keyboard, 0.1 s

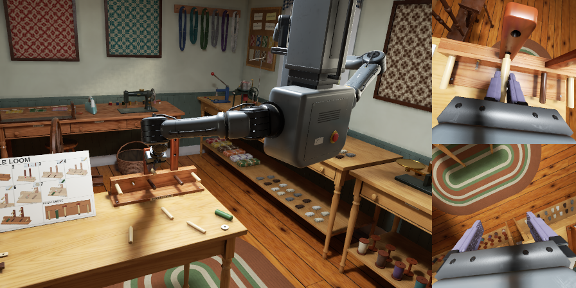R 515 406 1840, -13 99 7, -25 -10 96, 94. L -280 675 1534, -27 82 51, 89 0 46, 17. Base. Camera 836, 2 33 95, 100 -6 0

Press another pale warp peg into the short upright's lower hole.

L> a2 w3 x17
